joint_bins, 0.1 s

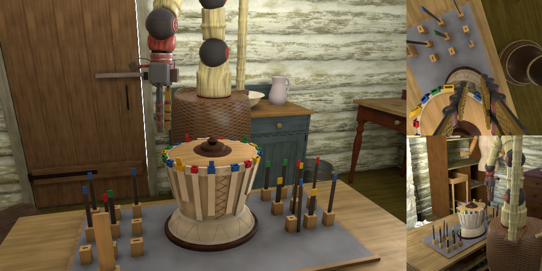R joints 47 7 31 101 -2 38 -102, 380 -379 321, 1 -5 -100, -84 54 -4, 23. Torso joints 410. Base. Camera 1141 -642 551, -84 44 -32, 47 88 0

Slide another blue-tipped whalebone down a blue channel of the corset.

135 137 128 121 130 128 109 44 128 128 128 128
